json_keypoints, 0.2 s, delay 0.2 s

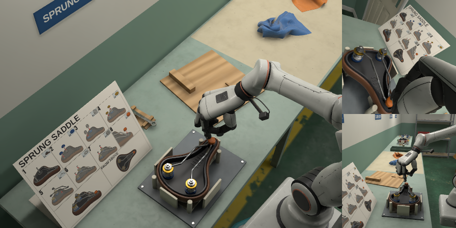R 431 41 137, 2 3 -100, 69 72 4, 0, tips 43 77 120, 24 78 180, 9 63 114, -15 57 110, -35 56 108. Base. Camera -50 730 1256, 44 -45 -77, -72 -70 -1
{"arm": {"points": [428.6, 37.7, 256.7, 424.5, 33.9, 136.4, 438.2, 48.4, 137.1], "thumb": [43.4, 76.8, 120.2], "index": [23.7, 78.0, 179.5], "middle": [8.5, 62.5, 113.9], "ring": [-14.9, 57.4, 110.0], "little": [-35.1, 56.2, 108.0]}, "base": [0.0, 0.0, 0.000]}

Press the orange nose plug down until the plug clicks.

{"arm": {"points": [428.9, 36.7, 255.3, 424.7, 33.1, 135.0, 438.5, 47.6, 135.8], "thumb": [29.6, 62.7, 114.0], "index": [24.0, 69.4, 177.2], "middle": [8.5, 61.5, 105.9], "ring": [-14.3, 56.3, 93.8], "little": [-31.6, 54.9, 85.3]}, "base": [0.1, 0.0, 0.000]}
